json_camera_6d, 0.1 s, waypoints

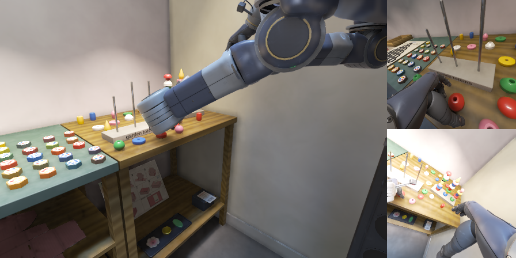R 178 -288 845, -1 95 32, -58 -27 77, 96, tips 15 -12 123, 21 106 124, 4 106 125, -13 107 122, -28 104 102. L -143 -7 898, -5 76 65, 100 -2 10, 55, tips 15 2 125, 15 -94 126, 6 -44 74, -10 -40 66, -22 -39 60. Base. Camera 1172, 1 -95 -32
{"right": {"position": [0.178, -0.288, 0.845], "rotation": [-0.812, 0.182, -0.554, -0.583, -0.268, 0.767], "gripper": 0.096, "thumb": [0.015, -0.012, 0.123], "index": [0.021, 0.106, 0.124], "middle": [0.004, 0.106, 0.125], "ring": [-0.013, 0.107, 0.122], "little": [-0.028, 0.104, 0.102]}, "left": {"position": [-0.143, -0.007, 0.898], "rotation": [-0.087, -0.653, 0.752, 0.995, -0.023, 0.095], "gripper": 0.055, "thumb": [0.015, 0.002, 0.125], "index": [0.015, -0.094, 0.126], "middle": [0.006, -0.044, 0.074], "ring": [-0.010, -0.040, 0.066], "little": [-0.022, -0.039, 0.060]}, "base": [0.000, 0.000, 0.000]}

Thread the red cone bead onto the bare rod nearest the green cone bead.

{"right": {"position": [0.178, -0.288, 0.845], "rotation": [-0.812, 0.181, -0.554, -0.583, -0.269, 0.767], "gripper": 0.096, "thumb": [0.015, -0.012, 0.123], "index": [0.021, 0.106, 0.124], "middle": [0.004, 0.106, 0.125], "ring": [-0.013, 0.107, 0.122], "little": [-0.028, 0.104, 0.102]}, "left": {"position": [-0.143, 0.015, 0.908], "rotation": [-0.086, -0.654, 0.752, 0.995, -0.022, 0.095], "gripper": 0.037, "thumb": [0.015, -0.012, 0.124], "index": [0.015, -0.078, 0.125], "middle": [0.006, -0.043, 0.075], "ring": [-0.010, -0.040, 0.066], "little": [-0.021, -0.039, 0.059]}, "base": [0.000, 0.000, 0.000]}
